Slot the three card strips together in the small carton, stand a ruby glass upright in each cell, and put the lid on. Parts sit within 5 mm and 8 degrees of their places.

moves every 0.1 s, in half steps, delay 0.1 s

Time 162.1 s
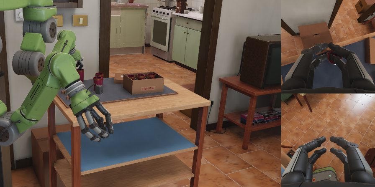C520 R480622490558578475458502409010t518487647i518513646m482513646r482487646e396633514 L415635726508579561597479515000t518507647i518494647m482492647r482509647e399620620

L516446498501502501500t500499499i500503498m500505498r500496498
L531428494500504500500t500499499
L554428491500506500500
L573438487500508500500
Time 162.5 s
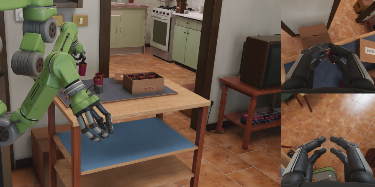C520 R480622490558578475458502409010t518487647i518513646m482513646r482487646e396633514 L420623725509579561597480513000t518507646i518494646m482493647r482509647e400616624

L586452486500510500500
L592462483499512499500
L594470483500512497500
L596476484501512499500
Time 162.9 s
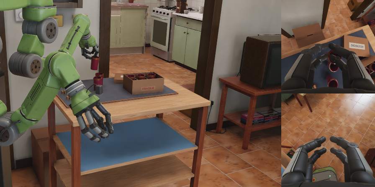C520 R480622490558578475458502409010t518487647i518513646m482513646r482487646e396633514 L440613722513579560598480505000t518507646i518494646m482493647r482509647e404611629

L597480483500514500500
L597482483499514499500
L597486483500512497500
L597490483500512497500
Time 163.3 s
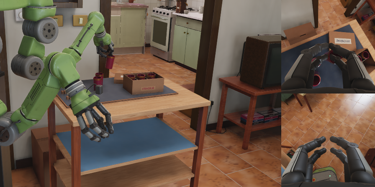C520 R480622490558578475458502409010t518487647i518513646m482513646r482487646e396633514 L462609719518579558598480496000t518507646i518494646m482493647r482509647e412607634

L597492483501512499500
L597492483501512499500
L597494483500514497500
L597494483500514497500
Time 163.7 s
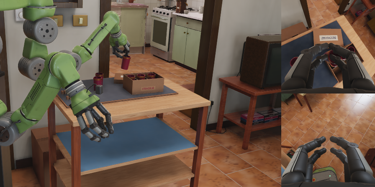C520 R480622490558578475458502409010t518487647i518513646m482513646r482487646e396633514 L484608715523579557597480488000t518507646i518494646m482493647r482509647e422604637

L597496483501512499500
L597496483501512499500
L599498481500514497500
L594498483499512499500
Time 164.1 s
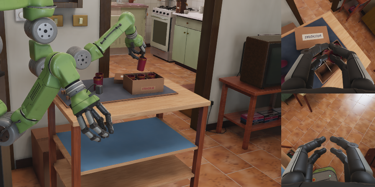C520 R480622490558578475458502409010t518487647i518513646m482513646r482487646e396633514 L507608711529579554596480479000t518507646i518494646m482493647r482509647e433599639

L585498484500512500500
L573500487501510499500
L548506491501506496500
L521510495500504497500
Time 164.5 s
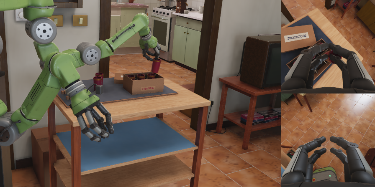C520 R480622490558578475458502409010t518487647i518513646m482513646r482487646e396633514 L525608708532579552594480472000t518507646i518494646m482493647r482509647e444593641

L501508499
L497504500
hold
hold
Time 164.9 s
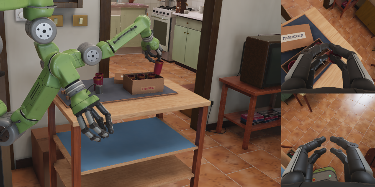C520 R480622490558578475458502409010t518487647i518513646m482513646r482487646e396633514 L527610708533579551593479471000t518507646i518494646m482493647r482509647e445594641

hold
hold
L496496499
L496494499
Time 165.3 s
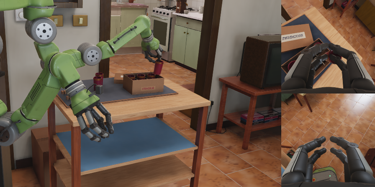C520 R480622490558578475458502409010t518487647i518513646m482513646r482487646e396633514 L527610708534579551593479471000t518507646i518494646m482493647r482509647e445594641

hold
L497496497
hold
hold
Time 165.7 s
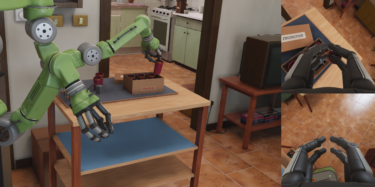C520 R480622490558578475458502409010t518487647i518513646m482513646r482487646e396633514 L527610708534579551593479471000t518507646i518494646m482493647r482509647e445594641

hold
hold
hold
hold
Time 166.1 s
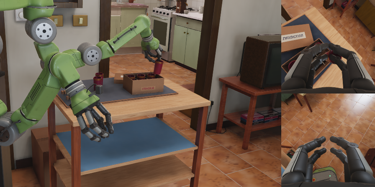C520 R480622490558578475458502409010t518487647i518513646m482513646r482487646e396633514 L527610708534579551593479471000t518507646i518494646m482493647r482509647e445594641

hold
hold
hold
hold
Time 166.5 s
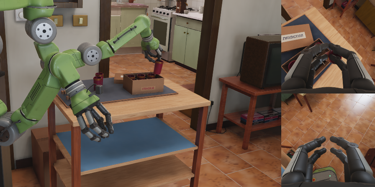C520 R480622490558578475458502409010t518487647i518513646m482513646r482487646e396633514 L527610708534579551593479471000t518507646i518494646m482493647r482509647e445594641

hold
hold
hold
L497498497
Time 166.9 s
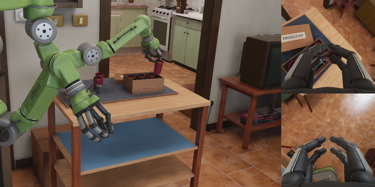C520 R480622490558578475458502409010t518487647i518513646m482513646r482487646e396633514 L527610708534579551593479471000t518507646i518494646m482493647r482509647e445594641

L496508496501500499500
L493522496
L493540496
L496554496
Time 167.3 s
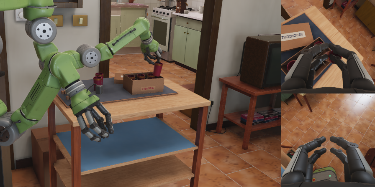C520 R480622490558578475458502409010t518487647i518513646m482513646r482487646e396633514 L526614707534579551593479470000t518507646i518494646m482493647r482509647e444596641

L497560497
L499556499
L497550500
L496544499
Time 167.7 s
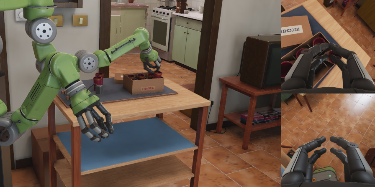C520 R480622490558578475458502409010t518487647i518513646m482513646r482487646e396633514 L526627707534579551593479471000t518507646i518494646m482493647r482509647e442602639

L496528499
L497516497
L494508500
L490504502
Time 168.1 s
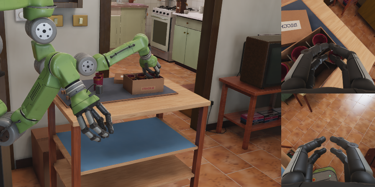C520 R480622490558578475458502409010t518487647i518513646m482513646r482487646e396633514 L526633707534579551593479470000t518507646i518494646m482493647r482509647e440606638

L490502502
L492502500
L494502497
L497500497
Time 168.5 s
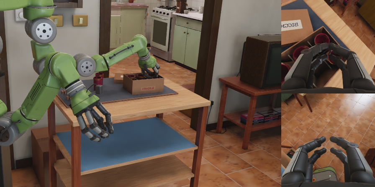C520 R480622490558578475458502409010t518487647i518513646m482513646r482487646e396633514 L524634708534579551593479471000t518507646i518494646m482493647r482509647e439607638

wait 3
Lm500504498
Lt500500499i500501499m500502498r500497498
Lt500503500i500496500m500497499r500501499
Lt500505501i500493501m500494500r500504500
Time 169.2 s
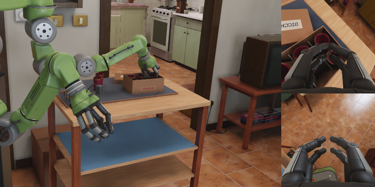C520 R480622490558578475458502409010t518487647i518513646m482513646r482487646e396633514 L524635708534579551593479470000t518508646i518494646m482493646r482509646e439607638

Lr500504501
Lm500496501
L497494500
L497482500t500501500
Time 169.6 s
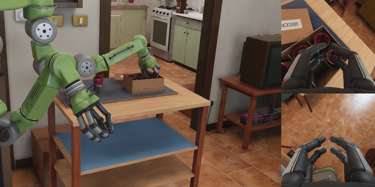C520 R480622490558578475458502409010t518487647i518513646m482513646r482487646e396633514 L524635708534579551593479470009t518512647i518488647m482488646r482513647e439607638

L496466499
L490456499
L479452499
L448460502
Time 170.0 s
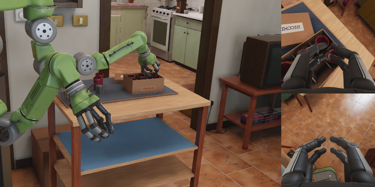C520 R480622490558578475458502409010t518487647i518513646m482513646r482487646e396633514 L524629708534579551593479470010t518513647i518487647m482487647r482513647e439605638

L417472506500502500500
L397482509
L388488509500502500500e435524484
L388492509499502501500
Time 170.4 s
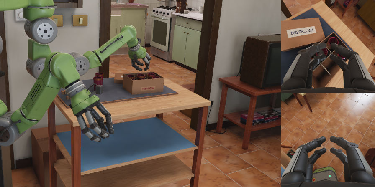C520 R480622490558578475458502409010t518487647i518513646m482513646r482487646e396633514 L511623709535579551593479469010t518513647i518487647m482487647r482513647e429606636

L388496509499504501500
L390496510
L387498511499502501500
L391500509
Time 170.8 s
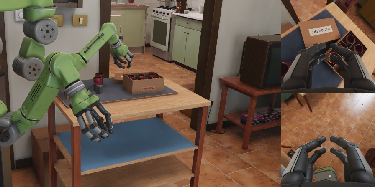C520 R480622490558578475458502409010t518487647i518513646m482513646r482487646e397634514 L484621711536579550592479467010t518513647i518487647m482487647r482513647e415611632

L394502509500502500500
L400504509
L407508507500502503500
L417514506500502503500
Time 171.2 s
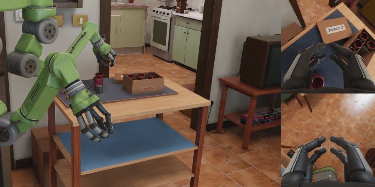C520 R480622490558578475458502409010t518487647i518513646m482513646r482487646e397634514 L462622713537578549591478465010t518513647i518487647m482487647r482513647e405613626

L431520505
L455524504
L476526502
L490518502
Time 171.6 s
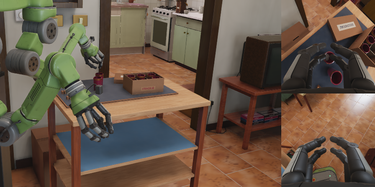C520 R480622490558578475458502409010t518487647i518513646m482513646r482487646e397634514 L447626714537579549591479464010t518513647i518487647m482487647r482513647e400615621

L497508500
hold
hold
hold
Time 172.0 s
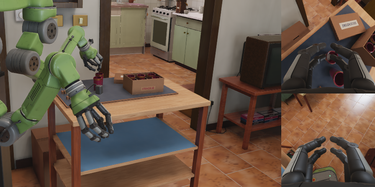C520 R480622490558578475458502409010t518487647i518513646m482513646r482487646e397634514 L446629714537579549591479465010t518513647i518487647m482487647r482513647e400616620

L497500500500502500500
hold
L499506499
L499514499
L497518500
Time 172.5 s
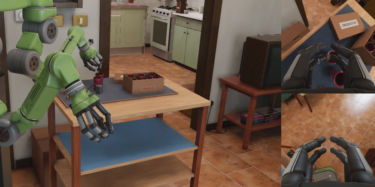C520 R480622490558578475458502409010t518487647i518513646m482513646r482487646e397634514 L446629714537579549591479464010t518513647i518487647m482487647r482513647e400616620

L497520500
L499520499
L499516499
Le503524511
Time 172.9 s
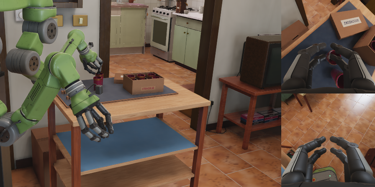C520 R480622490558578475458502409010t518487647i518513646m482513646r482487646e397634514 L446634714537579549591480464010t518513647i518487647m482487647r482513647e399618619

L497502500
Le503514511
hold
hold
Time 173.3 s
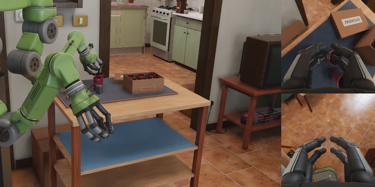C520 R480622490558578475458502409010t518487647i518513646m482513646r482487646e397634514 L446635714537579549591479464010t518513647i518487647m482487647r482513647e400620619

hold
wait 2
L500500500
hold
hold
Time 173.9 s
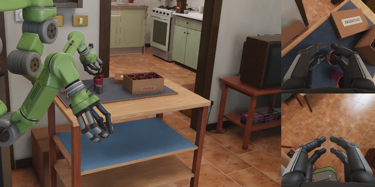C520 R480622490558578475458502409010t518487647i518513646m482513646r482487646e397634514 L446635714537579549591479464010t518513647i518487647m482487647r482513647e400620619

hold
Lt500495500i500505500m500505500r500495500
hold
Lt500495500i500505500m500506500r500494500
Lt500495500i500506500m500506500r500494500
L497490500t500497498i500505497m500506497r500494497
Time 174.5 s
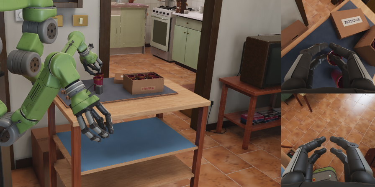C520 R480622490558578475458502409010t518487647i518513646m482513646r482487646e397634514 L446635714537579549591479464001t518508647i518492647m482491647r482509647e400620619

L497478500t500490494i500515491m500516491r500484491
L504458499499504499500t500488493i500518490m500519489r500480489
L515434495499510499500t500496498i500507497m500509496r500491496
L532422492500520500500t500500499i500501500m500503499r500496499
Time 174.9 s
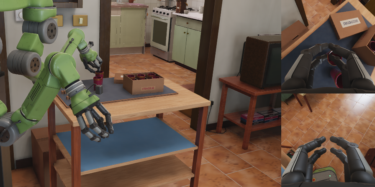C520 R480622490558578475458502409010t518487647i518513646m482513646r482487646e397634514 L447631714538579548590479463000t518506645i518495645m482493646r482507646e400618621

L552424489500532500500t500500499i500501499r500496498
L568438487500542500500m500504498
L573454487500546500500t500499500
L576466487500546500500
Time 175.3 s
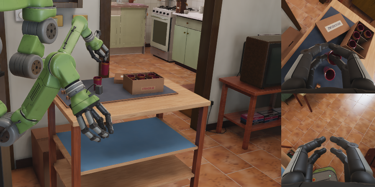C520 R480622490558578475458502409010t518487647i518513646m482513646r482487646e397634514 L458615712547579539580480444000t518507645i518494645m482492647r482508647e405611631

L578474486499548499500
L576478484500548497500
L576482484500548497500t500498499i500503499
L578488486500548497500
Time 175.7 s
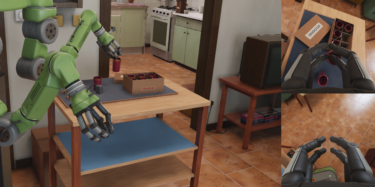C520 R480622490558578475458502409010t518487647i518513646m482513646r482487646e397634514 L476609709558579519555480419000t518508646i518494645m482492646r482508647e411605641

L578492486501548499500
L578494486500548500500t500498500
L578496486499546499500
L579498487500546497500
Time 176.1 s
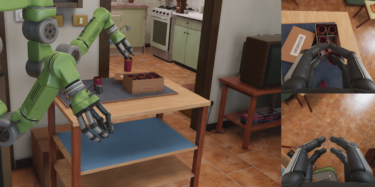C520 R480622491558578475458502409010t518487647i518513646m482513646r482487646e397634514 L494608705560580497522479405000t518507646i518494645m482492646r482508647e421597651

L579498487500548497500i500503499
L575498486501546499500t500498499
L570500487501542499500
L555504489500532497500
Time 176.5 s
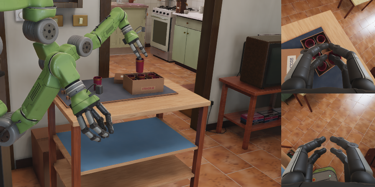C520 R480622491558578475458502409010t518487647i518513646m482513646r482487646e397634514 L511608702556579475487479403000t518507646i518494646m482492646r482508646e433588661

L532508492500518497500
L511510497501508499500
L501508499
hold
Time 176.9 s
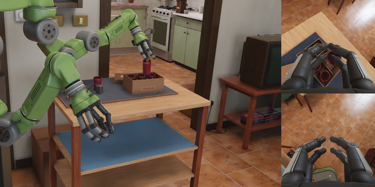C520 R480622491558578475458502409010t518487647i518513646m482513646r482487646e396634514 L520609700551579466470479407000t518507646i518494646m482492646r482508646e440583665

hold
hold
hold
hold
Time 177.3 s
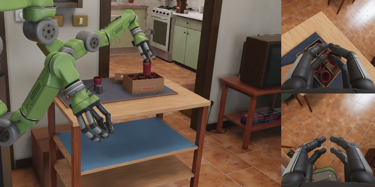C520 R480622490558578475458502409010t518487647i518513646m482513646r482487646e396634514 L520610700551579466470479407000t518507646i518494646m482492646r482508646e440584665

hold
hold
hold
L496510496
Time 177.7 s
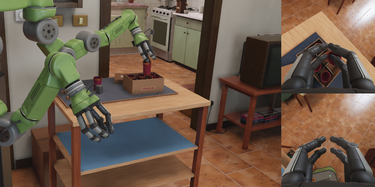C520 R480622490558578475458502409010t518487647i518513646m482513646r482487646e396634514 L520610700551579466470479407000t518507646i518494646m482492646r482508646e440584665

L496524496
L497540497
L496554499
L496560499
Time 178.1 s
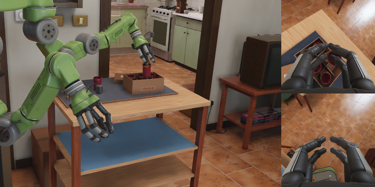C520 R480622490558578475458502409010t518487647i518513646m482513646r482487646e396634514 L520616700551579466470479407000t518507646i518494646m482492646r482508646e440587664

L496556499
L497550497
L499542499
L497530497
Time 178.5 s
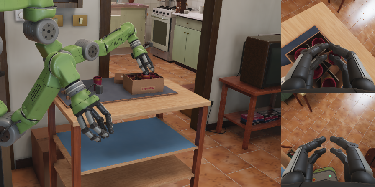C520 R480622491558578475458502409010t518487647i518513646m482513646r482487646e396634514 L520628700551579466470479407000t518507646i518494646m482492646r482508646e439595663

L497516500
L497508503
L500504506
L500502506
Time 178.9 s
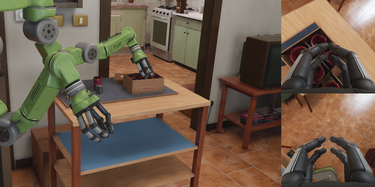C520 R480622490558578475458502409010t518487647i518513646m482513646r482487646e396634514 L520634700551579466470479407000t518507646i518494646m482492646r482508646e439597663

L499504504
L499502501
hold
hold
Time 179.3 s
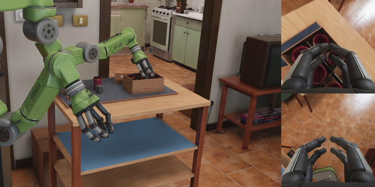C520 R480622490558578475458502409010t518487647i518513646m482513646r482487646e396634514 L520635701551579466470479407000t518507646i518494646m482493646r482508646e439597664

Lt500499499i500502499m500503498r500496498
Lt500502500i500499500m500500499r500500499
Lt500505501i500495501m500496501r500504500
Lt500505501i500494501m500495501r500505501
Lm500495501
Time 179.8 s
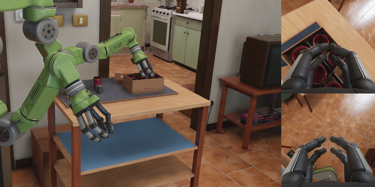C520 R480622490558578475458502409010t518487647i518513646m482513646r482487646e397634514 L520635701551579466470479407001t518509646i518492646m482492646r482509646e439597664

Lt500502500
L499488499r500501500
L499476499
L494462497500498500500
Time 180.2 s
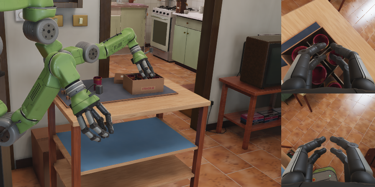C520 R480622491558578475458502409010t518487647i518513646m482513646r482487646e397634514 L520634701551579466470479407010t518513647i518488647m482487647r482513647e439597664

L489452497500496500500
L470456496500486500500
L442468494500472500500
L422480492500462500500
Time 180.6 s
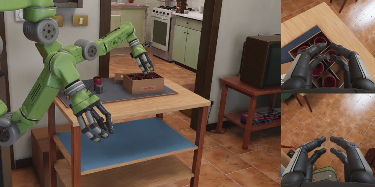C520 R480622491558578475458502409010t518487647i518513646m482513646r482487646e396634514 L517626701553579469476480405010t518513646i518487647m482487647r482513647e437594662

L415484490500458500500
L414490489497458500500
L414494489497458500500
L414496492499456501500
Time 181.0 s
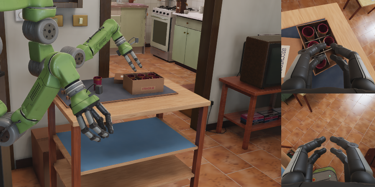C520 R480622490558578475458502409010t518487647i518513646m482513646r482487646e397634514 L500622700560579487505480402010t518513646i518487647m482487647r482513647e422602649

L414498492499456501500
L415498490499458501500
L414498489500456500500
L412500490500456500500
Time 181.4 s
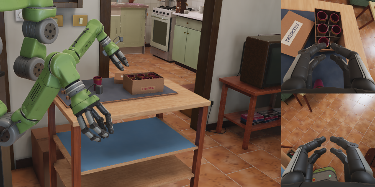C520 R480622490558578475458502409010t518487647i518513646m482513646r482487646e397634514 L482622699561579507537479409010t518513646i518487647m482487647r482513647e410608635

L414502492499456501500
L416504492499456501500
L416506492499456501500
L419512492499460501500
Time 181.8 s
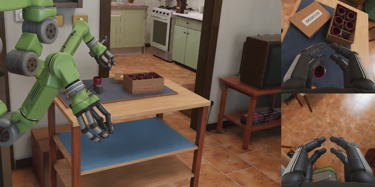C520 R480622490558578475458502409010t518487647i518513646m482513646r482487646e397634514 L463622697556578527565479427010t518513646i518487647m482487647r482513647e401614621

L428518491500464503500
L446524495500472503500
L469528498500484500500
L486524500500494500500
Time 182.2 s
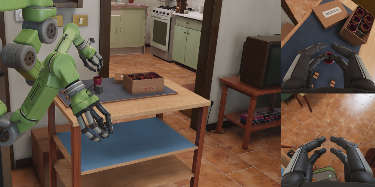C520 R480622490558578475458502409010t518487647i518513646m482513646r482487646e397634514 L448625696547579540582479446010t518513646i518487647m482487647r482513647e396616610

L494516500
hold
hold
hold
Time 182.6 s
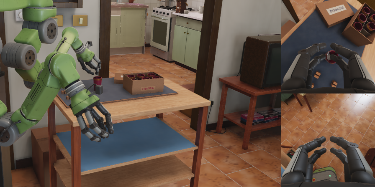C520 R480622490558578475458502409010t518487647i518513646m482513646r482487646e397634514 L447629696546579542583479448010t518513646i518487647m482487647r482513647e396618607

L499508501499498501500
L499516501
L499518501
L499518501500498500500
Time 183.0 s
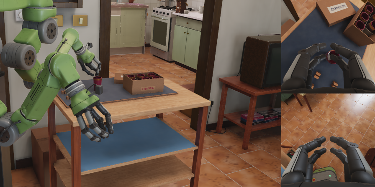C520 R480622490558578475458502409010t518487647i518513646m482513646r482487646e397634514 L447631696544579541584480449010t518513646i518487647m482487647r482513647e395618607

L499518499
L499516499
hold
hold
